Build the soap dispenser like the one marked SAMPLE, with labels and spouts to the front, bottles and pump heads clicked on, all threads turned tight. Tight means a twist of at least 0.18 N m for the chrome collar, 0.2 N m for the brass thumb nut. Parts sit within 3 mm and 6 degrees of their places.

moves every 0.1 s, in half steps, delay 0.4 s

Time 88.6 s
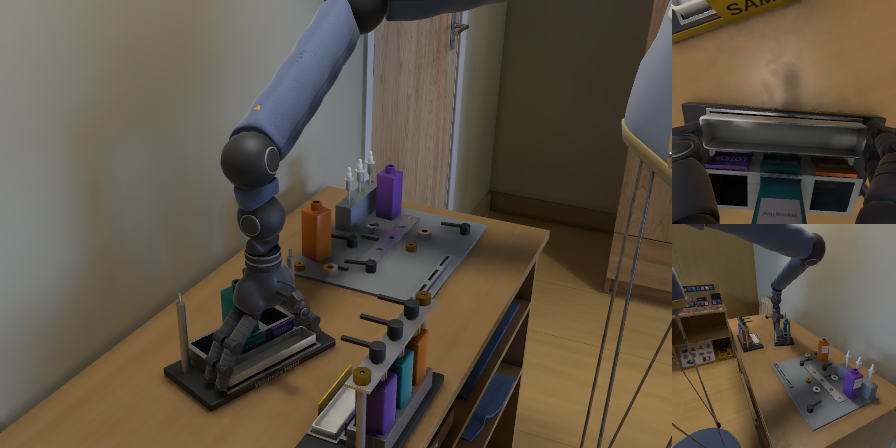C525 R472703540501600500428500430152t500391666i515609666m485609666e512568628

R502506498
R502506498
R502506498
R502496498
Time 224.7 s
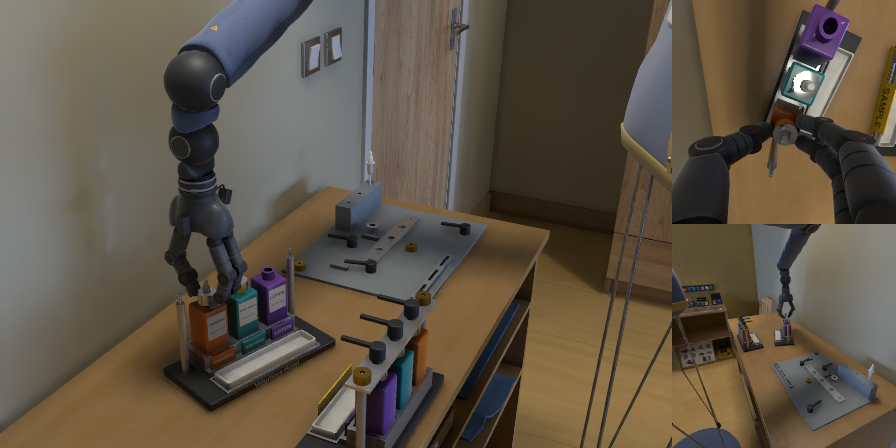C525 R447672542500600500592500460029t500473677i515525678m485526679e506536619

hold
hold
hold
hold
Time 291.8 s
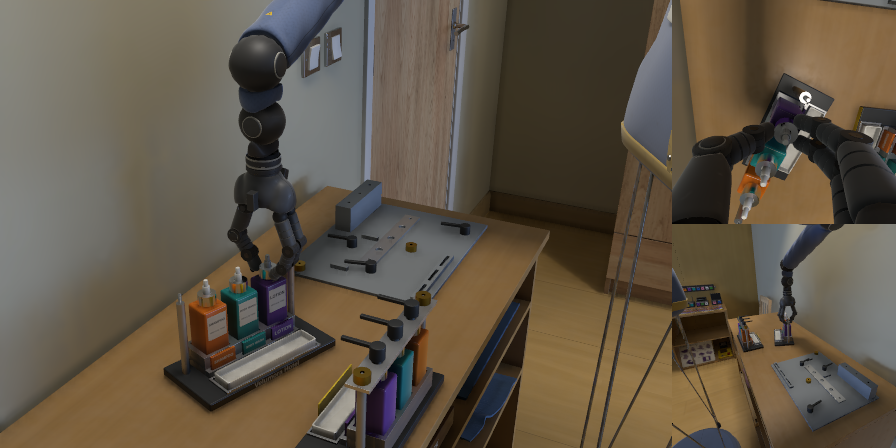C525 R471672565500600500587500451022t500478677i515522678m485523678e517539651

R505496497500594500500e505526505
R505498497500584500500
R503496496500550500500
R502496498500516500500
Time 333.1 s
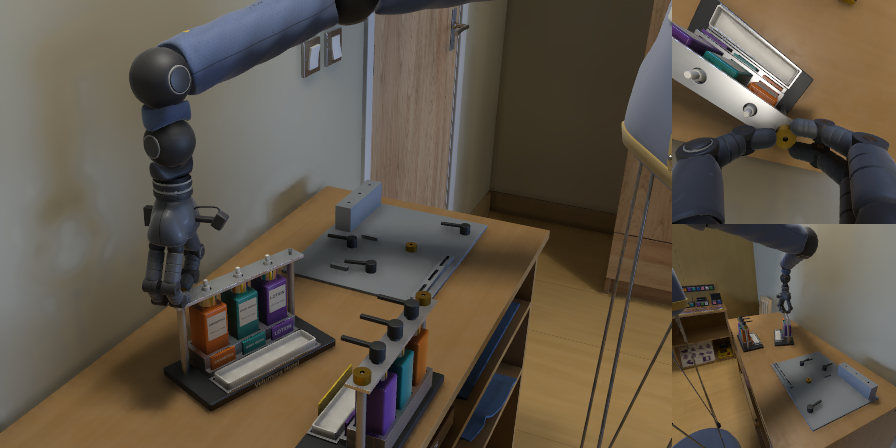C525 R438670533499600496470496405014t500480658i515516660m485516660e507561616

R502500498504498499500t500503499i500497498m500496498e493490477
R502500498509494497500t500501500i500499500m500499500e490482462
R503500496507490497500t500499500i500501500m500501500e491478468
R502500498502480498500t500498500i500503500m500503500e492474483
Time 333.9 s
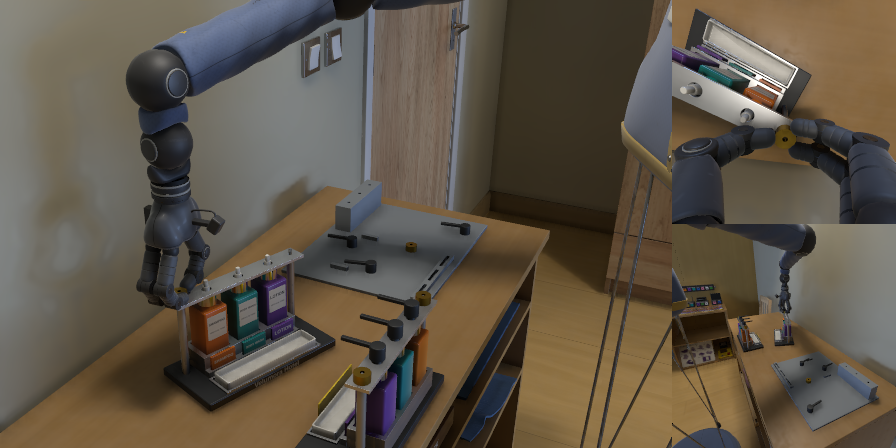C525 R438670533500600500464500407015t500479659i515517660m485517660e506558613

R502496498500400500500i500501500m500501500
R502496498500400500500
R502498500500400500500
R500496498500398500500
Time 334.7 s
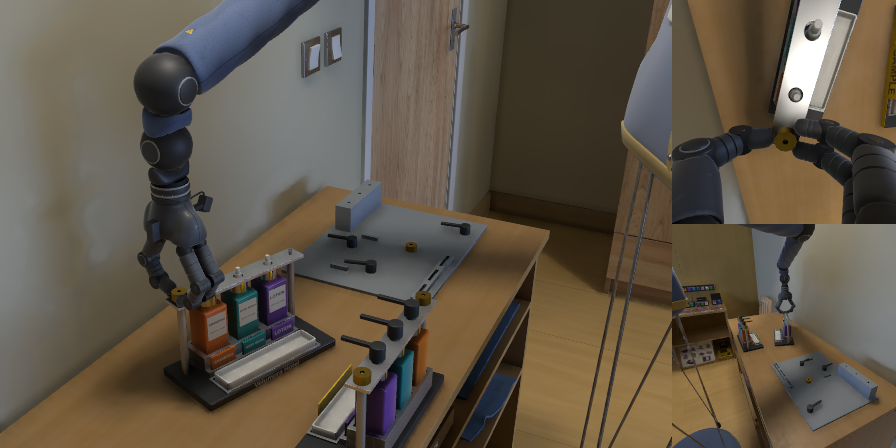C525 R438671534500600500586500449022t500477659i515521660m485521660e504543610

hold
hold
R502498498500504500500t500501500i500495500m500495500
R502498498500506500500
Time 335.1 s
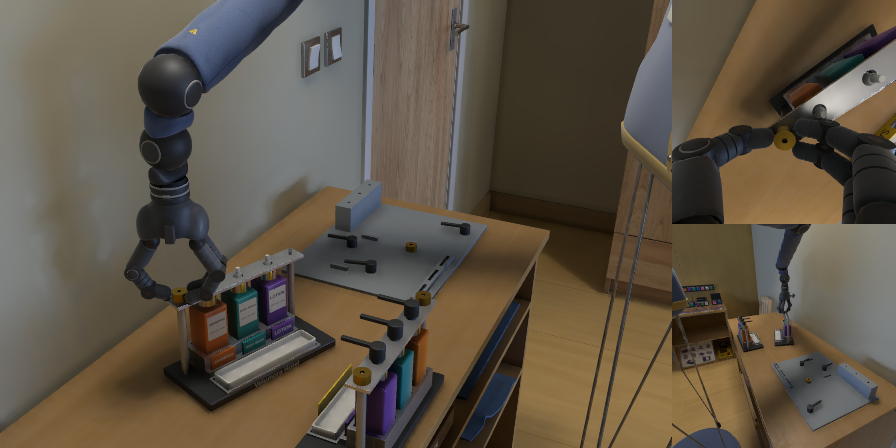C525 R438670533500600500600500510022t500476659i515521660m485521660e503535606

R502498498500508502500i500495500m500495500
R502496498500512502500i500495500m500500499
R502496498500520500500i500495500m500500499
R502498498500530500500i500495500
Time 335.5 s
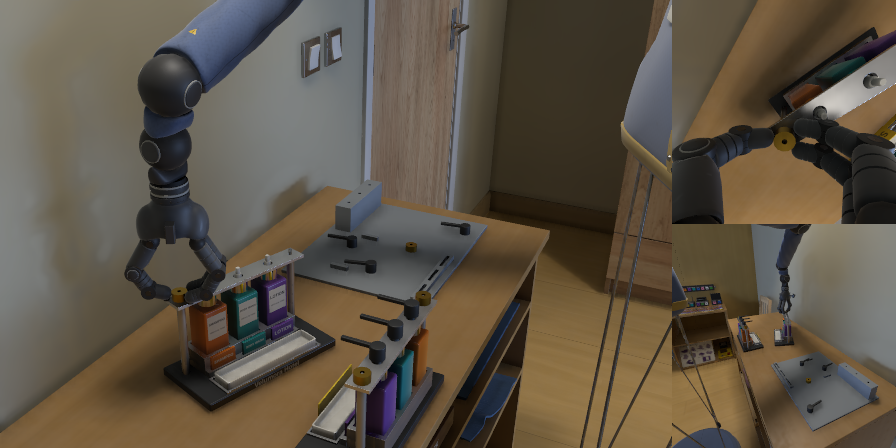C525 R438670533500600500600500509020t500477659i515519660m485519660e503535606

R502498498500558500500t500503498i500500499m500497499
R502498498500586500500t500505497i500499498m500495498e500534502
R502498498500598500500t500507497i500498498m500493498
R503496496500600500500t500505498i500497498
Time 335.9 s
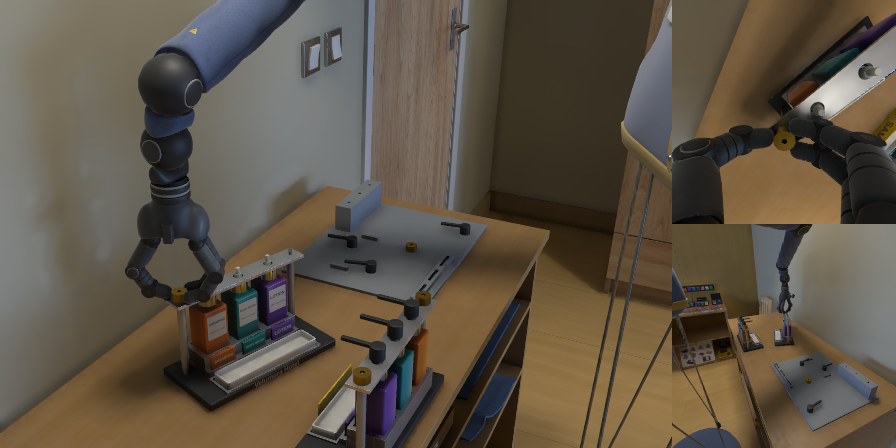C525 R438670533500600500600500497017t500477659i515514660m485519660e504536607

R502496498502602500500t500505498i500496498
R502496498502600500500m500493497
R501496496500602500500e501534494
R500496498500602500500
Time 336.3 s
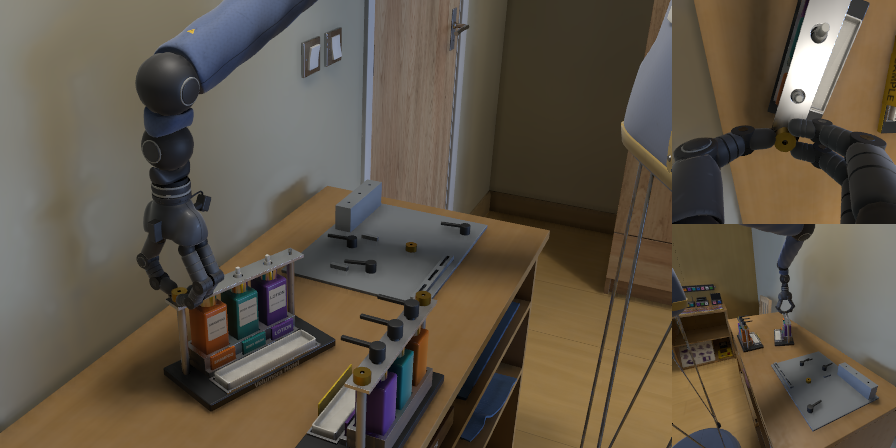C525 R438671534499600500578500438014t500480658i515514659m485519660e504542610

R500496498500600500500
R500496498500594500500
R500496498500558500500
R500496500500520500500
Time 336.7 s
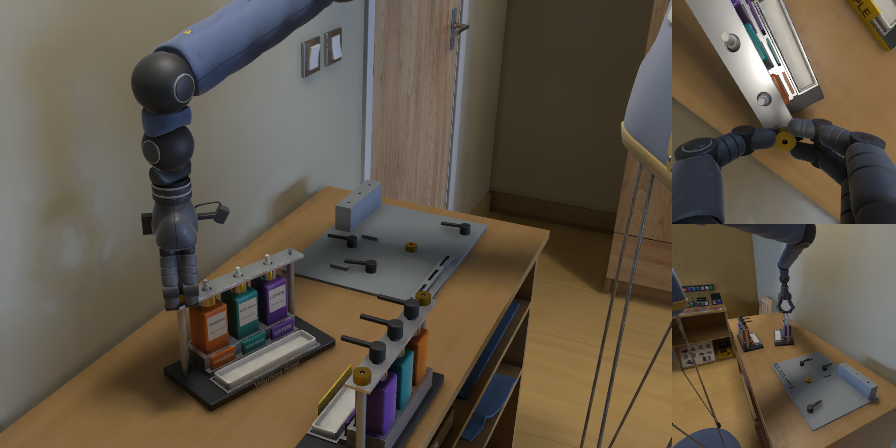C525 R439671533500600500513500401014t500480658i515513659m485518660e505550612

R500496500500504500500
hold
R502496498
hold
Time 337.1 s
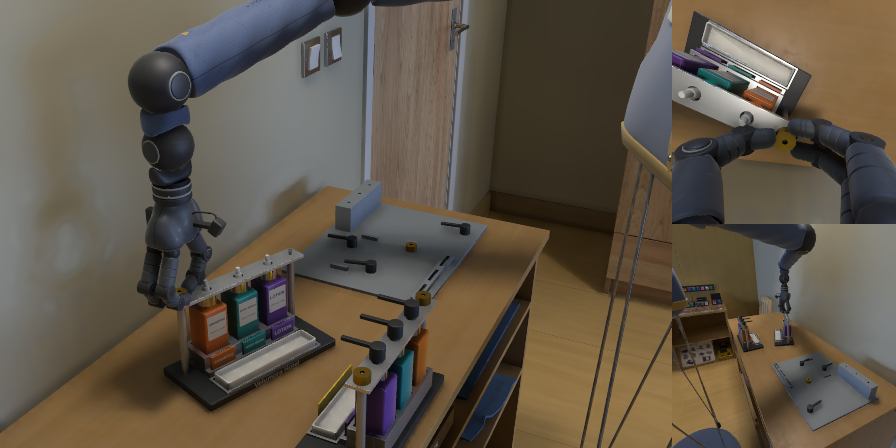C525 R439671533500600500460500408013t500480658i515513659m485518660e506557613

hold
hold
R502496498
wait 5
Rt500504498i500497499m500492496
hold
hold
R502496498500498500500t500502499i500498499m500496498
R500496500500494500500t500501500i500500499m500499500e496486489
R500496500500490500500t500499500i500502500m500501500
R500496500500480500500t500498500i500503500m500503500
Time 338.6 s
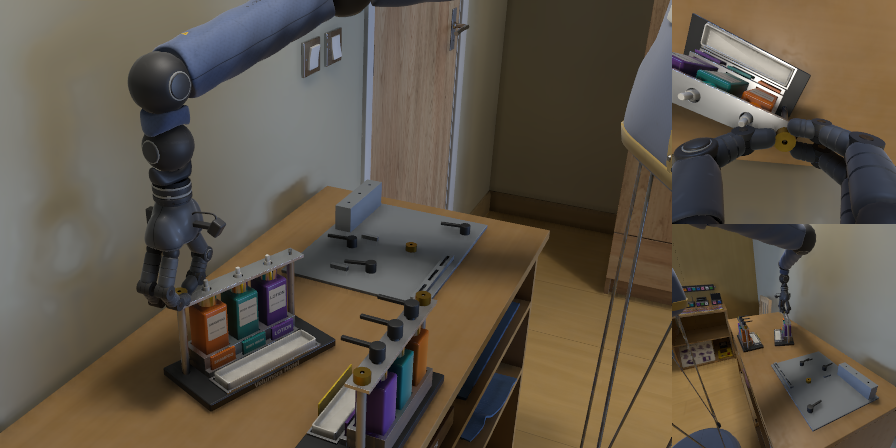C525 R439671533500600500459500409013t500480658i515513659m485518660e506557613

R500496500500450500500t500497500i500503500m500503500
R500498500500416500500
R500498500500402500500m500501500
R502496498500402500500t500501500e494466483
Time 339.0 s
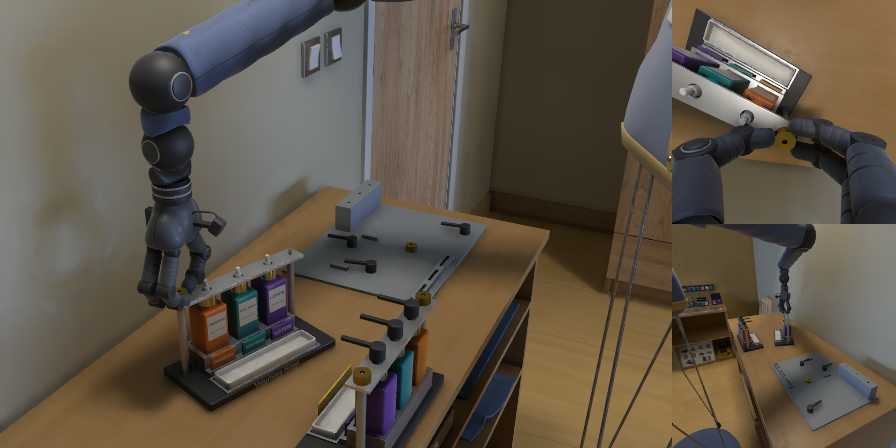C525 R439671533500600500465500406016t500478659i515515660m485519660e505554612

R502496498500400500500i500500499
R502494498500400500500
R502498500500400500500
R500496498500400502500
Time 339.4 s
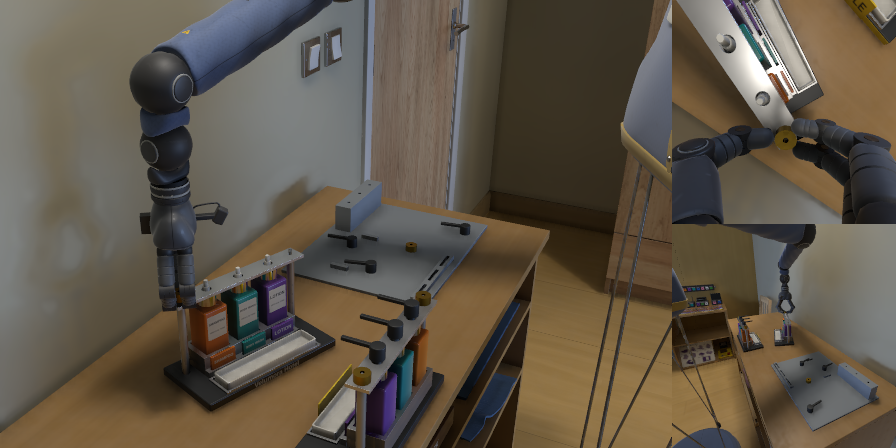C525 R438671533500600500526500404021t500476658i515517660m485522660e505550612

R502498498500400502500i500503501e493466479
R503496496500398500500i500504501
R503496496500426500500
R502498498500466500500
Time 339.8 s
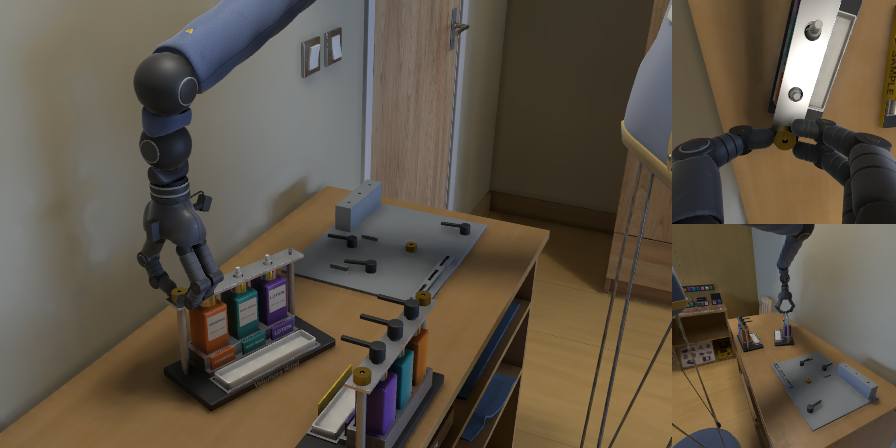C525 R438670533500600500586500449020t500477658i515517659m485522660e504542609

hold
hold
Rt500501500i500499500m500499500
R504496499500504500500t500506500i500495500m500495500
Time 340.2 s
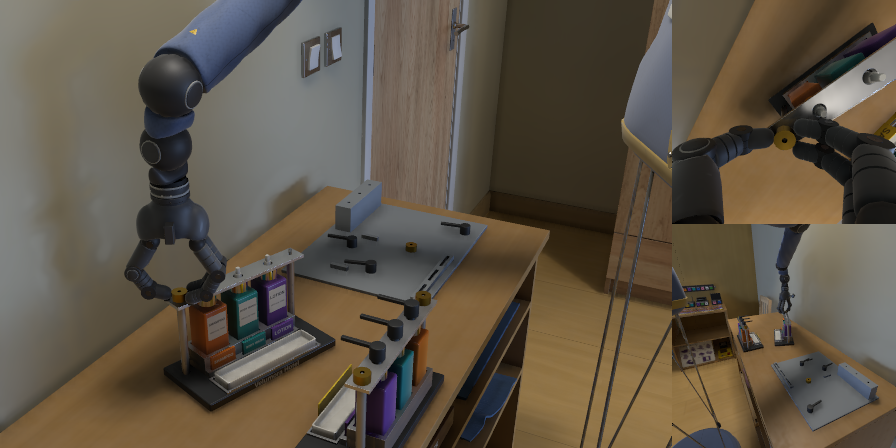C525 R438670533500600500600500509022t500477658i515521660m485522660e503534606

R504496499500506500500
R502496498502508500500t500500499i500495500m500495500
R504498499502512500500t500499499i500495500m500498500
R504498499500520502500i500495500m500500499
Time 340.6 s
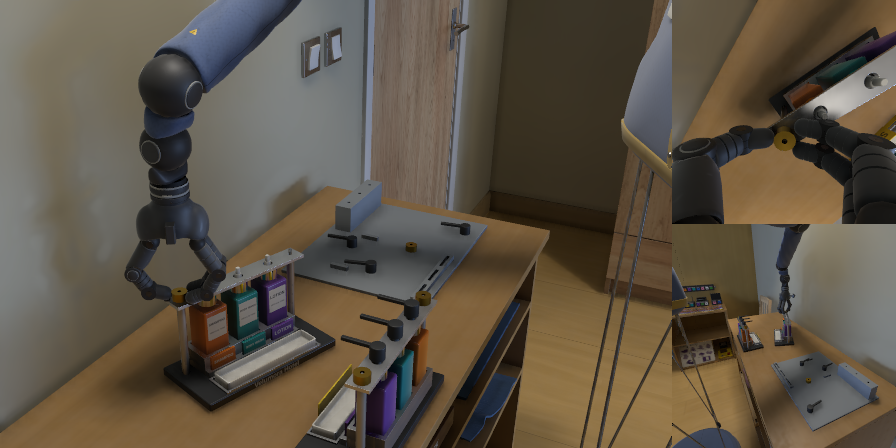C525 R438670533500600500599500510021t500477659i515521660m485521660e503534605

R504498499500530502500i500495500
R502498500500558500500t500503499i500500499m500498499
R502498498500586500500t500505498i500500499m500496499
R502498498500596500500t500506498e501540504
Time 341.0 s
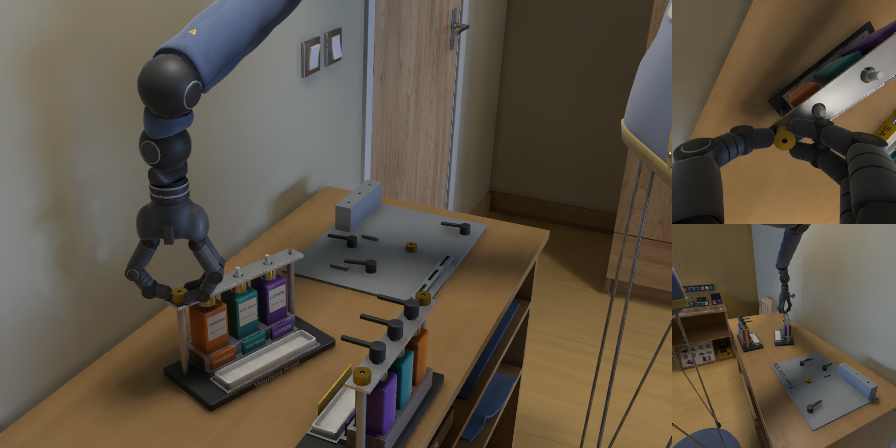C525 R438670533500600500600500502016t500478659i515515660m485517661e503535605

R503498496500600500500i500498499m500494498
R505498497500600500500t500505498
R505496497500600500500t500505497i500496498m500494497
R503498496500598500500e502534498
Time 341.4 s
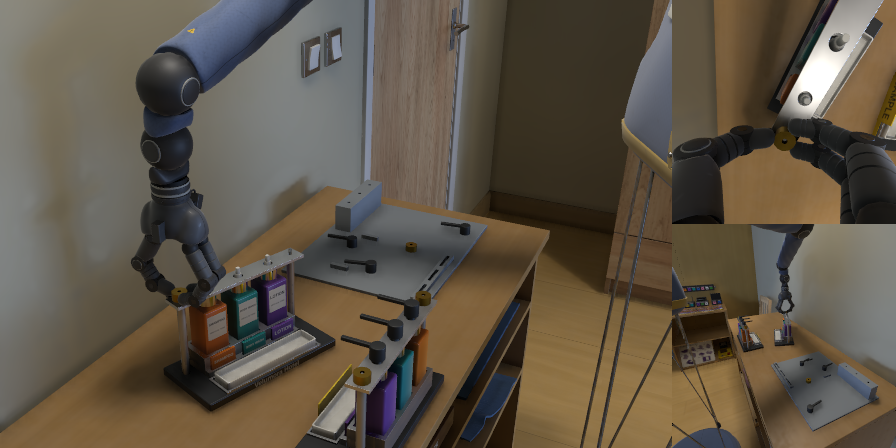C525 R438670533500600500588500453015t500478659i515514660m485518660e504540608

R503498496500600500500t500507497i500496498m500493497
R503496496502600500500
R503496496502592500500
R501496496500556500500
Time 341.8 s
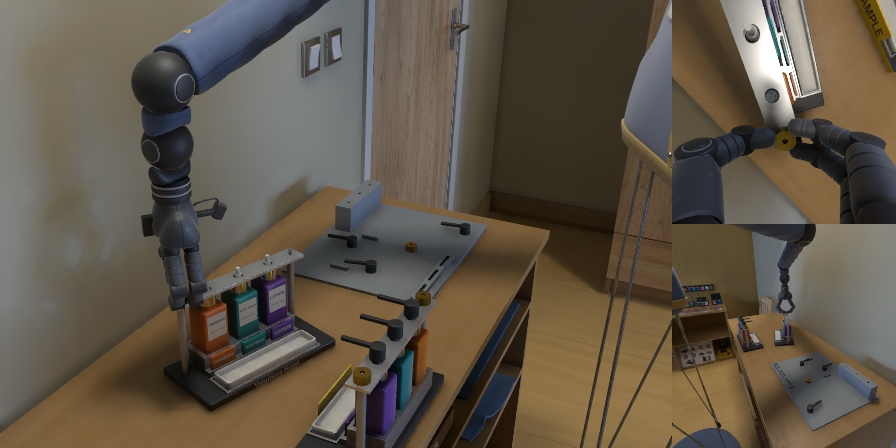C525 R439671533500600500531500405014t500479658i515514660m485517660e505548611

R500496498500520500500
hold
hold
R500496498500498500500t500505498i500497499m500494498e498490490
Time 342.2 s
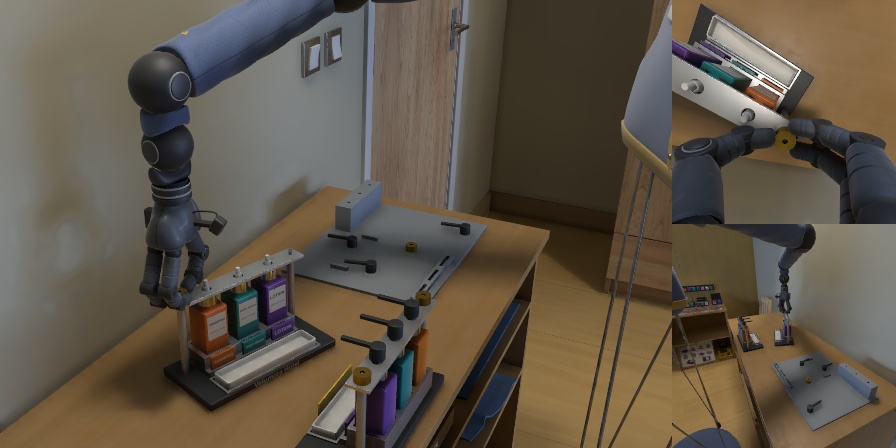C525 R439671533500600500462500407014t500479659i515514660m485517660e506555612

R502496498500494500500t500502499i500499499m500498499e497482491
R502496498500488500500t500499500i500501500m500501500e497480491
R502498498500480500500t500498500i500502500m500502500
R502498500500448500500t500497500i500504500m500504500e494476485
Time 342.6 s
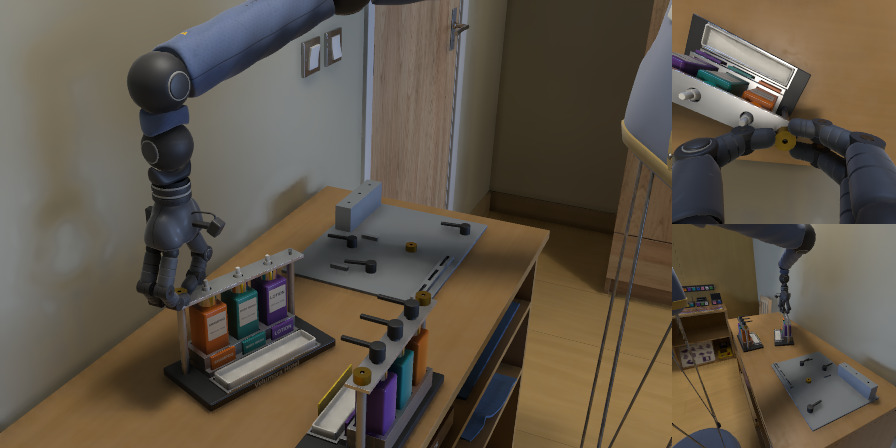C525 R439671533500600500459500409014t500479659i515514660m485517660e506556612

R502496500500416500500t500497500
R500494498500402500500t500499500m500503500
R502498498500400500500i500503500
R502496500500400500500t500501500i500503500e495466481
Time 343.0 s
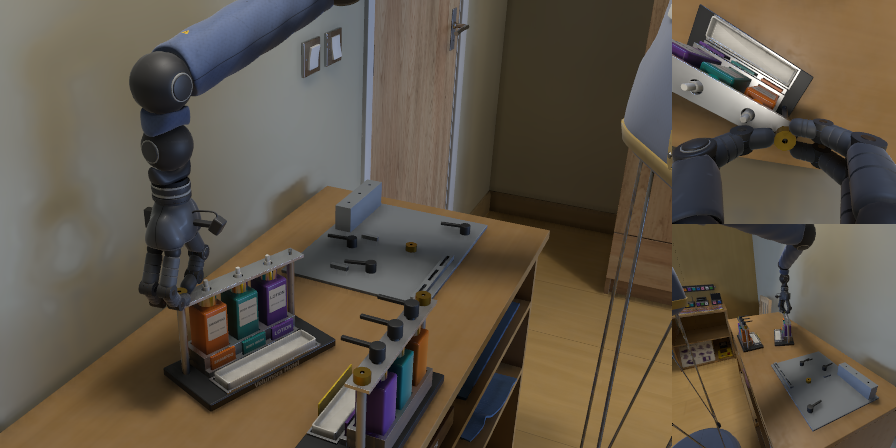C525 R439671533500600500472500404017t500477659i515515660m485519661e505552612

R500496500500402500500i500503500
R500496498500406502500
R503498496500414500500t500501500e498488488
R502496498500416500500
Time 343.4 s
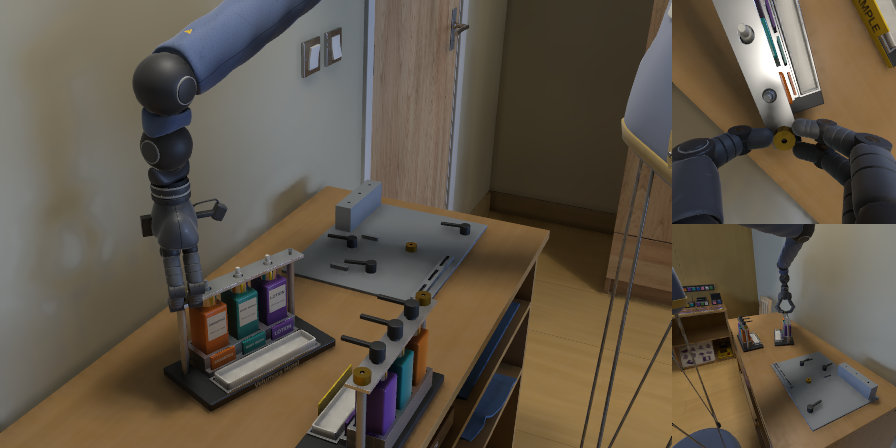C525 R439671533500600500544500410022t500476659i515519660m485522661e504544610

R502496498500408500500
R502494498500410500500
R503498496500446500500
hold
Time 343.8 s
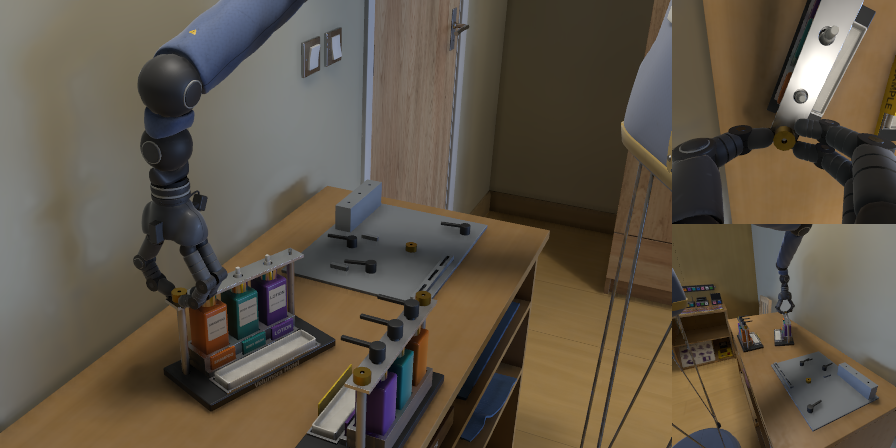C525 R438671533500600500592500460023t500476659i515521660m485522660e504537607

hold
Ri500499500m500499500
Ri500495500m500495500
R504498499500504500500
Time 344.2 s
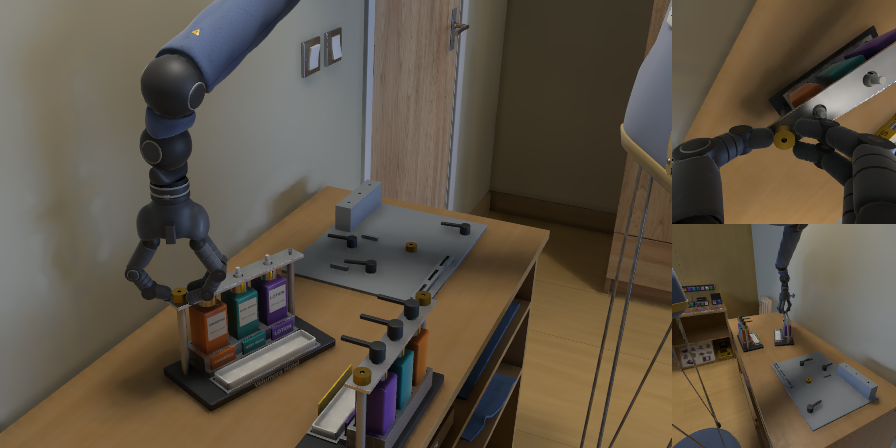C525 R438670533500600500599500510022t500477659i515521660m485522660e503532604

R504498499500510500500i500495500m500495500
R502498498500514500500i500495500m500495500
R502498500502518500500i500495500m500499500
R502496500502530500500i500499500m500499499
R502496498500558502500t500503498i500500499m500497498
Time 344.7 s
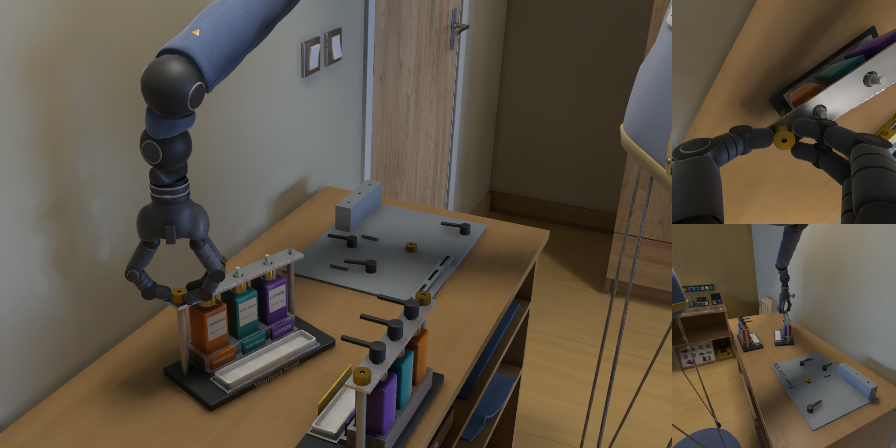C525 R438670533500600500600500509019t500477659i515518660m485518660e503532605

R502498498500584502500t500506497i500498498m500495497
R502498500500598500500t500507497i500497498m500494498e499542506
R502498500500600500500
R504498499500600500500i500496498
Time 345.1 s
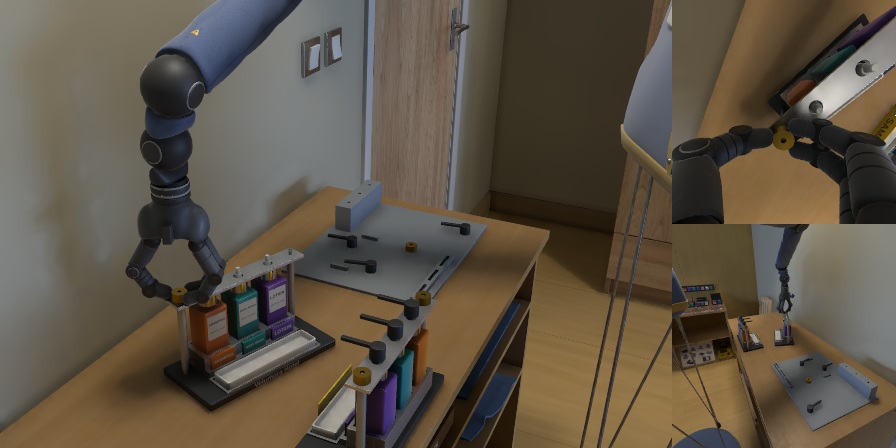C525 R438670533500600500600500493016t500477659i515514660m485517661e503534605

R504498499500600500500i500495498
R504498499502600500500m500493497e502538498
R504498499502600500500
R504498499500600500500
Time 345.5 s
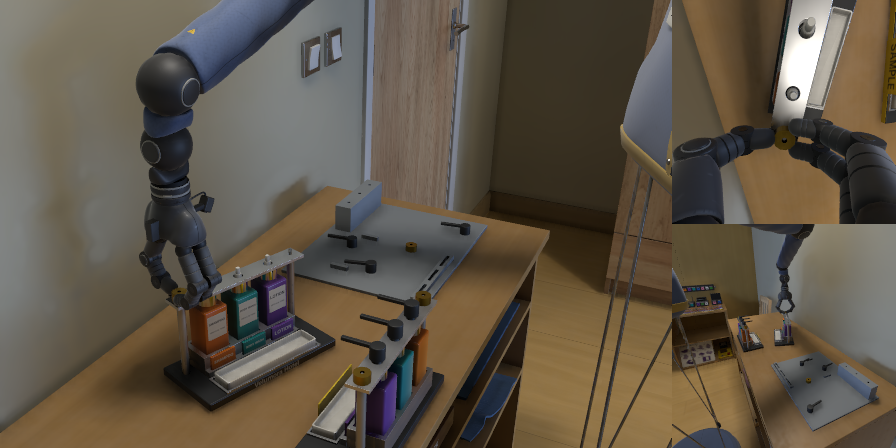C525 R438670533500600500572500430014t500479658i515515660m485517660e504542609

R504498499500592500500e503532496
R504498499500558500500
hold
R504498499502502500500
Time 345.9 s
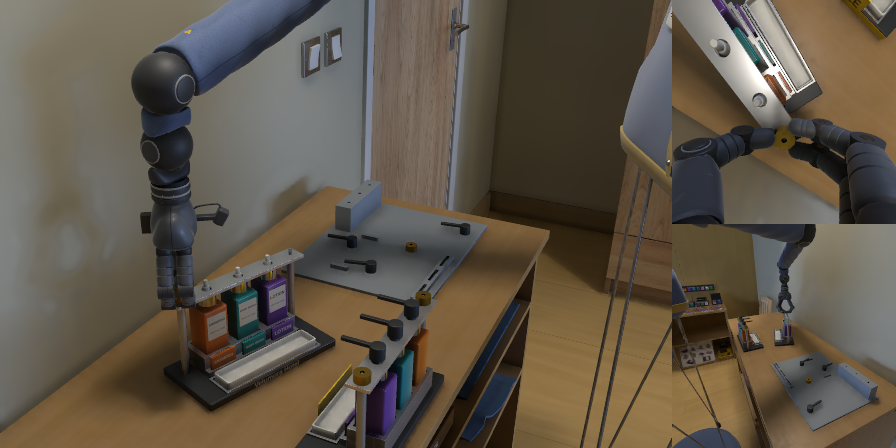C525 R438670533500600500502500400014t500479658i515514660m485516660e505550611

hold
hold
R502496498500500500500
hold
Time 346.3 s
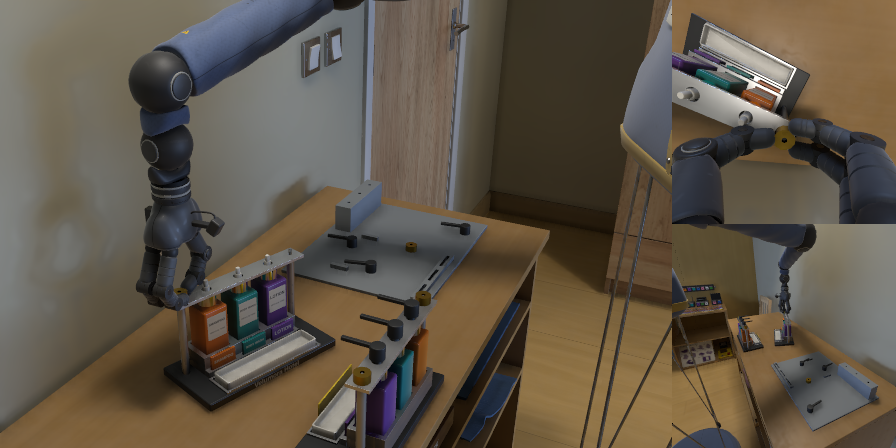C525 R439670533500600500459500409014t500479658i515514660m485516661e505554613

hold
hold
R502496498500500500500
hold
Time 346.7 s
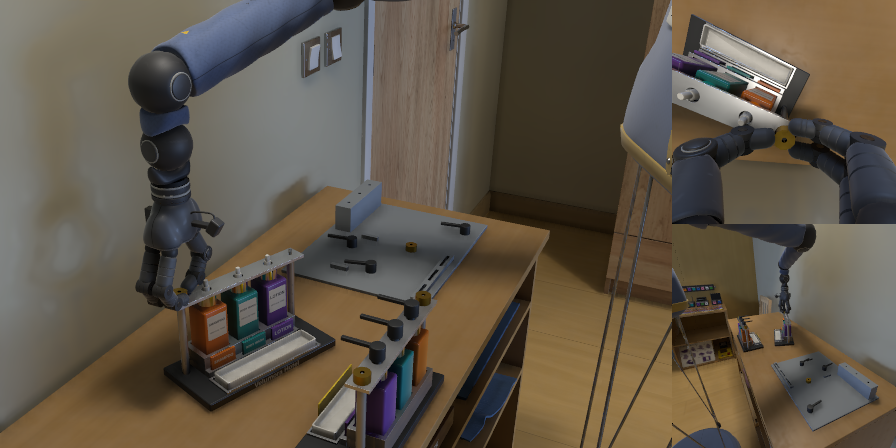C525 R439670533500600500458500409014t500479659i515514660m485516661e505554612

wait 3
R504498499502496500500t500503499i500498499m500497499
R504498499502494500500t500499500i500501500m500501500e496488485
R504498499502490500500t500498500i500502500m500502500e496480485
R504498499500480500500t500497500i500503500m500503500e494480485
R502498498500448498500t500496500i500504500m500504500
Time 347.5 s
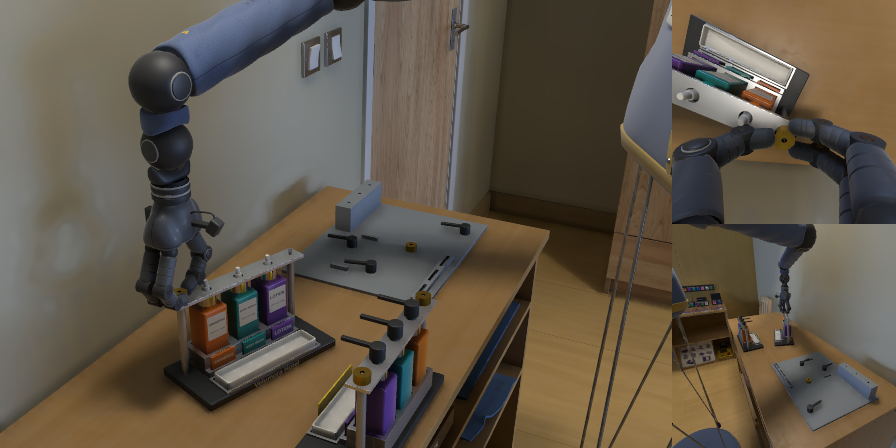C525 R438670533500600500458500409014t500479659i515514660m485516661e505554613

R500496500500416500500t500498500i500503500
R500496500500402500500t500500499e498468486
R502496500500400500500t500502500i500503500m500502500
R502494498500406500500m500501500
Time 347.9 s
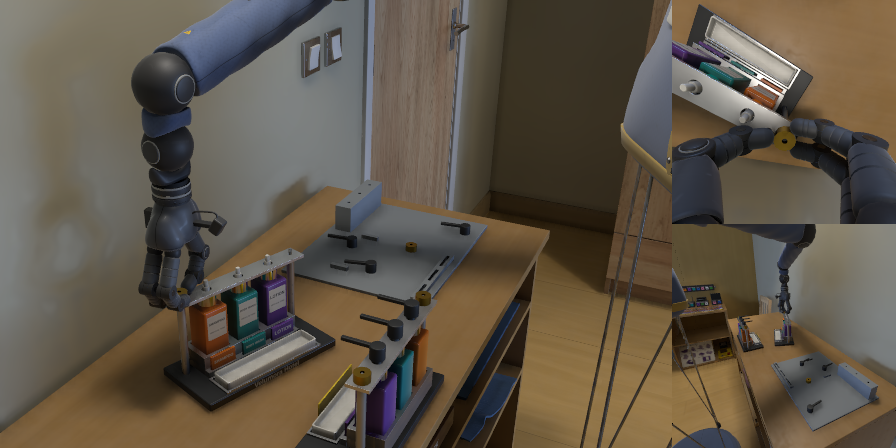C525 R439671533500600500472500404019t500476659i515517660m485519661e505550611

R502496498500414500500
R502498500500416500500
R502498498500410500500
R500496498500402500500
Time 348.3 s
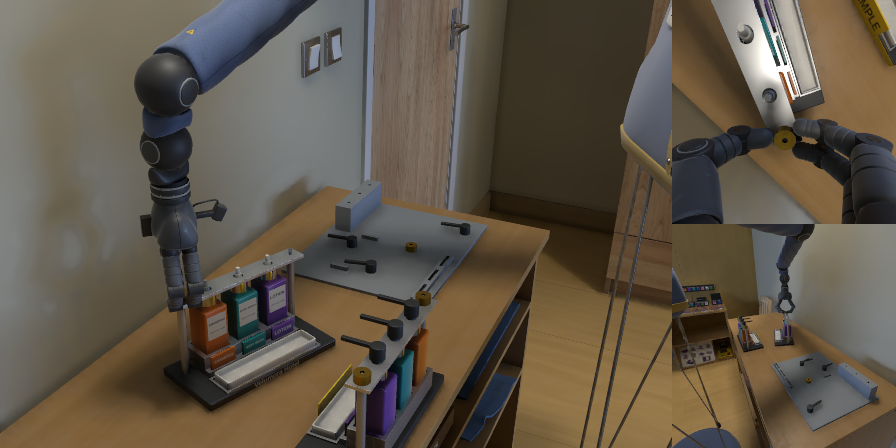C525 R438671533500600500543500410022t500476658i515520660m485522661e504542609

R502496498500400500500
R501496496500406502500
R503496496500444502500
R502496498500482500500
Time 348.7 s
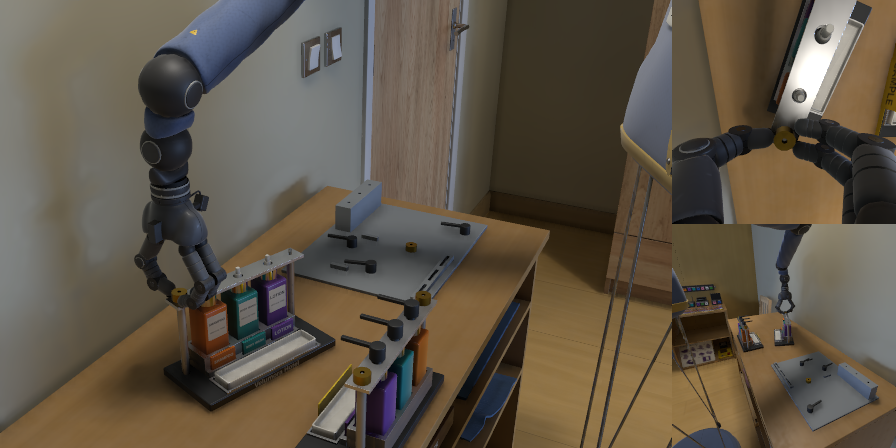C525 R438670533500600500590500457023t500476659i515521660m485522661e503536606

Rt500501500
hold
hold
hold
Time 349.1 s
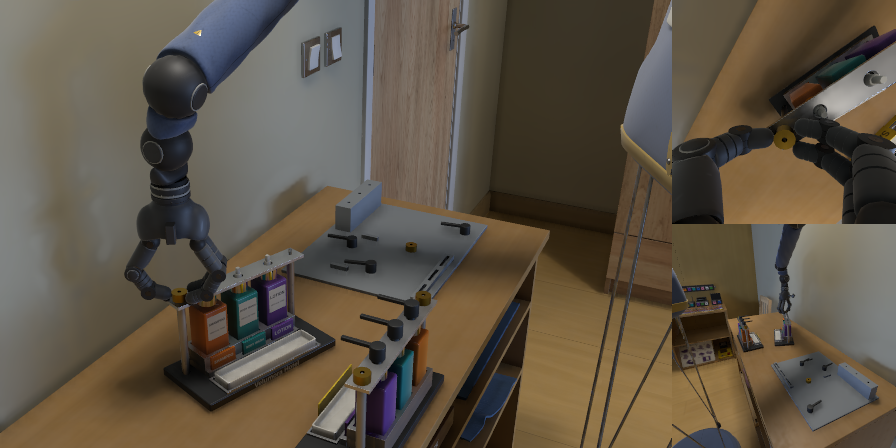C525 R438670533499600500599501510023t500476659i515521660m485522661e503530603

R504498499
hold
R504498499
hold
Rt500501499
Ri500499500m500498499
Ri500495500m500494500
R504496499500502500500t500501500
R504496499500508500500t500501500i500495500m500495500
R502498498500512500500t500501500i500495500m500494500
R502498498500516500500t500501500i500495500m500499499
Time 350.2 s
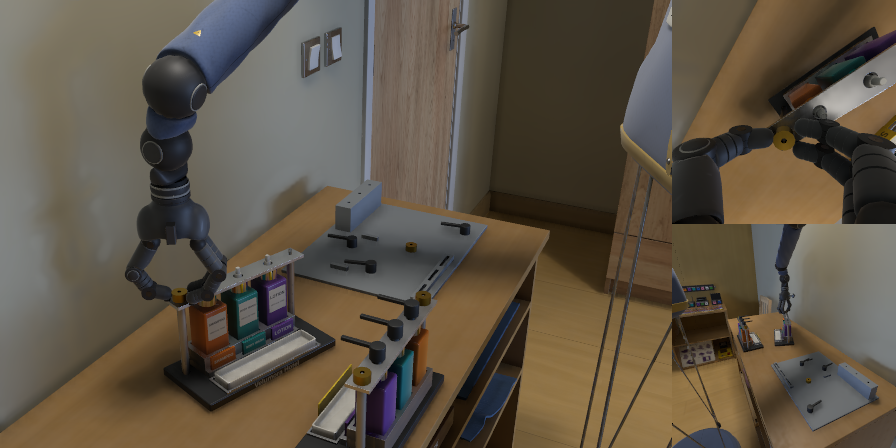C525 R438671533500600500599500510022t500477659i515521660m485522661e503530603

R502498498500522502500i500495500
R502498498500546502500t500503499i500499499m500497498
R502498498500576500500t500506497i500499498m500495498
R502498498500596500500i500499498m500494498e499542508
